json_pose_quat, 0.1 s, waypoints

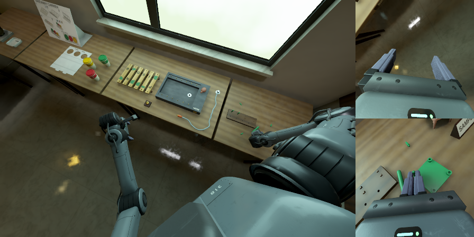R 1 -658 34, -9 -75 -65, -99 14 -3, 6. L 520 116 200, 0 -2 -100, -96 28 -1, 94. Base. Camera 204 -31 915, 28 -20 -94, -57 -82 0
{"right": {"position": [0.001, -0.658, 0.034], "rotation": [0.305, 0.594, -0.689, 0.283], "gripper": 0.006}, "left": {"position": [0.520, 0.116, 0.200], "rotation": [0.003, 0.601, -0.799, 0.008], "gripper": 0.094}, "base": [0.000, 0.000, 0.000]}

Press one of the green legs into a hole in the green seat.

{"right": {"position": [0.000, -0.658, 0.035], "rotation": [0.302, 0.596, -0.690, 0.277], "gripper": 0.000}, "left": {"position": [0.520, 0.116, 0.201]}}
